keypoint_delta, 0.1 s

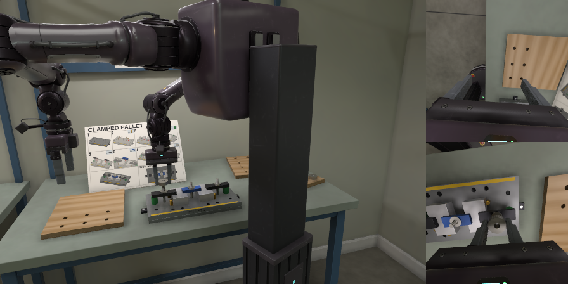R -193 411 969, 0 100 0, -97 0 -25, 35. L -439 299 779, 0 100 0, -25 0 97, 102. Base. Camera 525, -1 27 96, 100 2 0

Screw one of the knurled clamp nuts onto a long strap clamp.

R500503500465499493535499507 L500500500500500500500500500 B500500500
